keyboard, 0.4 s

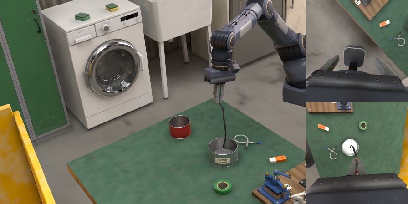R 130 916 1475, -15 97 -18, -84 -22 -49, 5. L 547 925 1498, 0 100 0, -94 0 34, 110. Camera 1177, -6 52 85, 99 12 0

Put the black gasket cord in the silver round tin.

R> a1 f81 w1 i2 e1 l2 x4
